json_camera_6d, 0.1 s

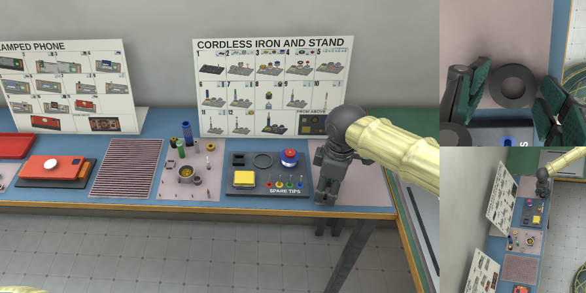R 281 108 866, 7 67 74, -39 70 -60, 62. Camera 755, -7 -67 -74
{"arm": {"position": [0.281, 0.108, 0.866], "rotation": [0.920, 0.247, -0.305, -0.387, 0.702, -0.598], "gripper": 0.062}}

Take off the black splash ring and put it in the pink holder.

{"arm": {"position": [0.282, 0.109, 0.866], "rotation": [0.920, 0.248, -0.305, -0.387, 0.703, -0.596], "gripper": 0.064}}
